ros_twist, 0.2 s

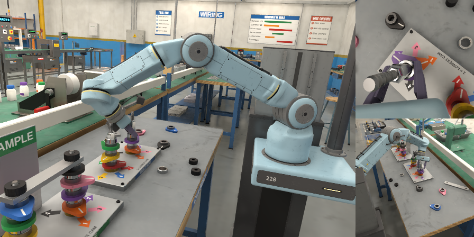R 238 -518 92, -49 42 -76, 65 76 0, 44. Camera 1038 -144 404, -93 -26 -27, -28 96 6

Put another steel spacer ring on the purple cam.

twist: {linear: {x: 0.005, y: 0.004, z: -0.001}, angular: {x: 0.00, y: 0.00, z: 0.00}}
gripper: {position: 0.044}
